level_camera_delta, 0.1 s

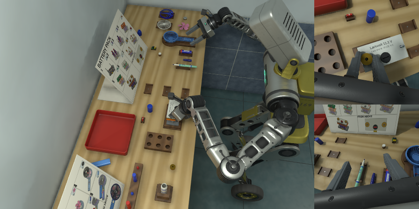R 164 1053 1148, -80 57 -18, -22 0 98, 72. L 62 1115 711, -38 87 32, 64 0 77, 24. Base. Camera 1224, -1 83 56, 100 1 0

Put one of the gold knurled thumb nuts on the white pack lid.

R500500500 L500501500500500500514 B500500500
